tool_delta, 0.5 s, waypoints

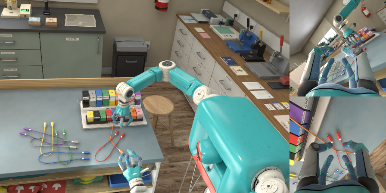R 0 1021 1214, 1 100 0, -2 0 -100, 39, tips 0 -26 123, 26 0 123, 0 26 123, -26 0 123. L 42 942 911, -31 -25 92, 95 -1 32, 30, tips 0 22 124, 22 0 123, 0 -22 123, -22 0 123. Base. Camera 1123, 7 56 82, 99 -12 0

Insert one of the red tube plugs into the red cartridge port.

R502515539498498455499t500500500i500500500m500500500r500500500 L500500500500500500499t500500500i500500500m500500500r500500500 B500500500
